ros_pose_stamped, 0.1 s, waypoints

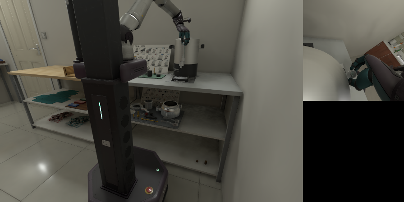R 561 -229 1051, 0 0 -100, -75 -66 0, 22, tips 13 28 124, 24 65 125, 6 65 125, -9 40 58, -21 40 53. Base. Camera -598 -419 1044, 86 35 -37, 37 -93 -2
pose: {position: {x: 0.5607, y: -0.2286, z: 1.0507}, orientation: {x: -0.910, y: 0.414, z: -0.002, w: 0.001}}
gripper: {position: 0.0221}
thumb: {thumb_x: 0.0130, thumb_y: 0.0279, thumb_z: 0.1242}
index: {index_x: 0.0238, index_y: 0.0652, index_z: 0.1246}
middle: {middle_x: 0.0062, middle_y: 0.0648, middle_z: 0.1246}
ring: {ring_x: -0.0095, ring_y: 0.0404, ring_z: 0.0581}
little: {little_x: -0.0215, little_y: 0.0404, little_z: 0.0531}
base: {forward: 0.0000, left: 0.0000, turn_left: 0.000}

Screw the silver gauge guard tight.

pose: {position: {x: 0.5599, y: -0.2290, z: 1.0510}, orientation: {x: -0.998, y: 0.064, z: -0.002, w: 0.002}}
gripper: {position: 0.0225}
thumb: {thumb_x: 0.0133, thumb_y: 0.0278, thumb_z: 0.1240}
index: {index_x: 0.0239, index_y: 0.0647, index_z: 0.1247}
middle: {middle_x: 0.0062, middle_y: 0.0657, middle_z: 0.1245}
ring: {ring_x: -0.0095, ring_y: 0.0411, ring_z: 0.0571}
little: {little_x: -0.0212, little_y: 0.0404, little_z: 0.0533}
base: {forward: 0.0002, left: -0.0006, turn_left: 0.000}
